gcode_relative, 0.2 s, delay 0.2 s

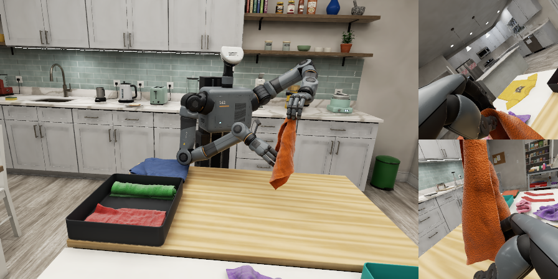R 487 45 978, 30 71 -64, 94 -33 8, 41, tips 17 18 123, 26 76 125, 6 75 125, -15 76 121. L 554 41 1186, 28 -41 -87, -49 72 -50, 1, tips 19 -42 122, 25 -60 125, 6 -58 125, -13 -54 121. Base. Camera 1382 -715 1388, -87 40 -28, 41 91 3

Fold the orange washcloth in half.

T2 G91 G1 X0.0 Y0.0 Z0.0 A0.0 B0.0 C0.0 S0.0
